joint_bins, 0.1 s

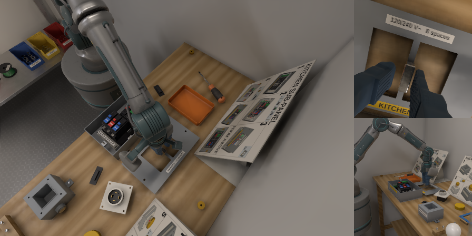R joints 15 34 94 0 52 163, 594 -148 47, 0 0 -100, 4 -100 0, 26. Torso joints 103. Base. Camera 781 -261 713, -30 34 -89, 76 65 -1

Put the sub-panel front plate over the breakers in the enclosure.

128 129 129 128 127 128 73 128 128 128 128
